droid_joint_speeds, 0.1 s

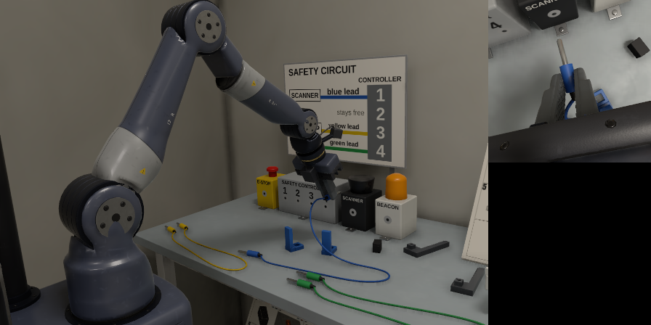R joints 5 41 82 4 29 -7, 649 -40 135, 48 -1 -88, -1 -100 1, 13. Torso joints 540. Base. Camera -250 -692 462, 67 71 -21, 72 -69 -7

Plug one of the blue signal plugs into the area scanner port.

[-0.04, 0.31, -0.24, -0.04, -0.07, 0.07, 1.00, 0.001, 0.000, 0.000, 0.00]
